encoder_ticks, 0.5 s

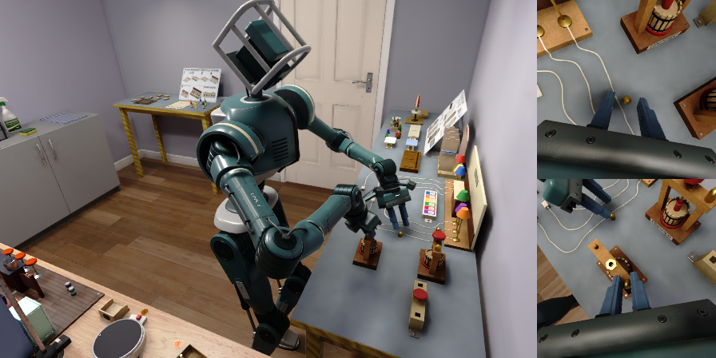R joints 68 40 -88 121 -124 58 24, 404 -24 130, 27 47 -84, 87 -50 0, 14. L joints 29 45 -48 105 -131 61 5, 486 170 47, 40 -34 -85, -64 -77 0, 36. Torso joints 464. Base. Camera 508 -875 777, -41 78 -48, 90 43 -6
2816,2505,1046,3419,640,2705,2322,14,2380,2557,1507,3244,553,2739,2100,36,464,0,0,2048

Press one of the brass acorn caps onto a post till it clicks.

2799,2496,1032,3393,633,2703,2314,0,2383,2554,1506,3239,555,2741,2098,36,463,0,0,2048
